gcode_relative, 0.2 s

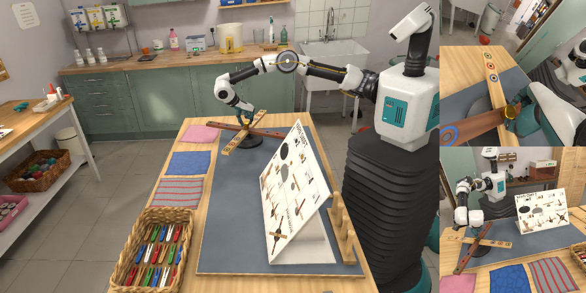R 415 -521 119, -2 1 -100, -97 24 2, 15, tips 14 26 124, 16 67 126, 6 45 63, -10 41 57, -22 41 52. Base. Camera 1118 563 770, -38 -77 -51, -86 50 -10

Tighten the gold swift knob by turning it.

G91 G1 X0.3 Y0.0 Z-0.2 A-0.2 B0.1 C-24.0 S0.5
M100 (ring) -1.0 0.7 -0.8
